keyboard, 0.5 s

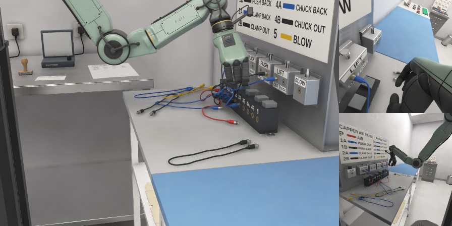R 221 316 1239, 22 94 25, 9 24 -97, 10, tips 22 36 129, 23 77 131, 8 52 89, -14 48 79. Base. Camera 477, 0 32 95, 100 1 0

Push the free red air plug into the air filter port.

> a44 f79 w18 k9 e28 l1
